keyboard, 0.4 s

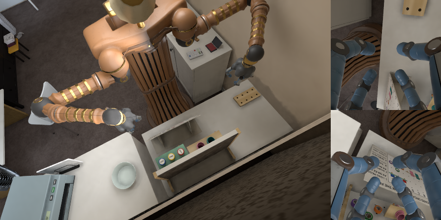R -370 933 365, -4 96 28, 98 -2 20, 39, tips 0 -29 179, 30 0 179, 0 30 179, -30 0 179. L 315 1000 667, -8 98 20, 97 13 -23, 59, tips 0 40 179, 39 0 179, 0 -39 179, -39 0 179. Base. Camera 2141, -15 90 41, 99 17 0

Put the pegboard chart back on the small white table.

esc
